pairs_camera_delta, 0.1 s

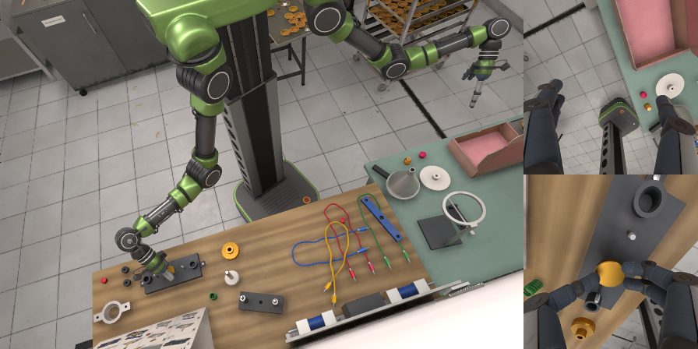R -354 368 1154, 17 53 83, -71 -52 48, 27, tips 0 -22 130, 12 22 131, -12 23 131. L 840 -340 1223, 15 49 86, -18 87 -47, 126, tips 0 75 145, 12 -74 147, -12 -74 147. Base. Camera 2047, -10 -49 -87

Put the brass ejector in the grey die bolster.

R: position x=-1 y=+1 z=+2 rotation rx=+1.5 ry=-1.1 rz=+0.4 grip=-14 thumb thumb_x=+0 thumb_y=+11 thumb_z=-6 index index_x=+0 index_y=-8 index_z=-4 middle middle_x=+0 middle_y=-9 middle_z=-4 | L: position x=+0 y=+0 z=+0 | base forward=+0 left=+0 turn_left=+0.0
